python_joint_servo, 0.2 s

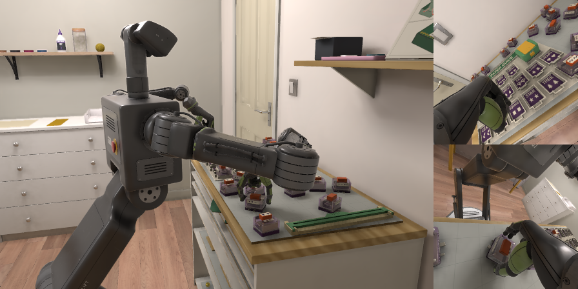R joints 76 58 -83 113 117 -79 -77, 330 -177 903, 0 0 -100, -62 79 0, 70, tips 15 4 125, 24 89 126, 7 89 126, -10 40 66, -21 39 59. L joints 88 88 -79 118 87 -62 11, 422 357 1000, 0 0 -100, -94 35 0, 0, tips 21 -44 81, 17 -48 125, 6 -44 74, -10 -40 66, -23 -39 60. Torso joints 394. Base. Camera -258 -1013 1339, 46 85 -24, 88 -48 -1
right.servo_j([1.329, 1.012, -1.452, 1.976, 2.042, -1.371, -1.352])
right.gripper.move(0.070)
right.move_thumb(0.015, 0.004, 0.125)
right.move_index(0.024, 0.089, 0.126)
right.move_middle(0.007, 0.089, 0.126)
right.move_ring(-0.010, 0.040, 0.066)
right.move_little(-0.021, 0.039, 0.059)
left.servo_j([1.529, 1.543, -1.375, 2.068, 1.526, -1.074, 0.197])
left.gripper.move(0.000)
left.move_thumb(0.021, -0.044, 0.081)
left.move_index(0.017, -0.048, 0.125)
left.move_middle(0.006, -0.044, 0.074)
left.move_ring(-0.010, -0.040, 0.066)
left.move_little(-0.023, -0.039, 0.060)
torso.move(0.394)
base.move(0.000, 0.000, 0.000)

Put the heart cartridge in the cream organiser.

right.gripper.move(0.054)
right.move_thumb(0.015, 0.015, 0.125)
right.move_index(0.024, 0.078, 0.126)
right.move_middle(0.007, 0.078, 0.126)
left.move_thumb(0.022, -0.045, 0.081)
left.move_ring(-0.010, -0.041, 0.067)
